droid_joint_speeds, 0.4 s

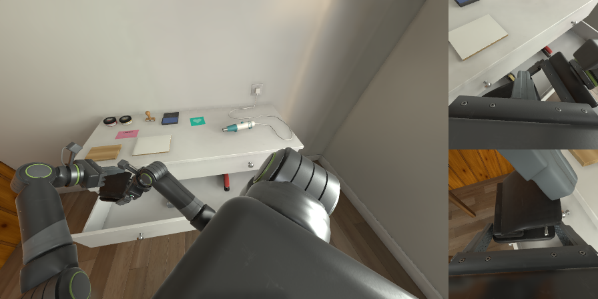R joints 17 -7 103 14 -74 -25, 606 -94 413, 66 38 -65, 50 -87 0, 105. L joints 53 -11 61 44 -89 -61, 630 -118 501, 2 -76 -64, -100 -2 0, 0. Torso joints 764. Camera 105 -67 963, 41 -57 -71, -81 -59 0

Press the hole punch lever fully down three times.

[0.00, 0.00, 0.00, 0.00, 0.00, 0.00, 0.14, -0.02, 0.00, -0.02, 0.00, 0.03, -0.04, 1.00, 0.000]
